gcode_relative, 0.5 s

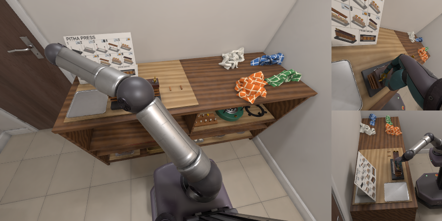R 574 364 171, 1 0 -100, 62 -79 0, 5, tips 11 32 123, 16 60 125, 7 44 68, -9 40 60, -21 40 55. Base. Camera 16 143 599, 60 -11 -80, -17 -98 0

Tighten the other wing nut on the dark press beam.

G91 G1 X0.6 Y-0.9 Z0.6 A0.0 B0.2 C-13.4 S6.7
M100 (thumb) -0.6 -4.5 1.3
M100 (index) -0.9 5.3 1.3
M100 (middle) 0.1 0.1 3.3
M100 (ring) -0.5 0.9 3.5
M100 (little) -0.5 -0.2 2.4
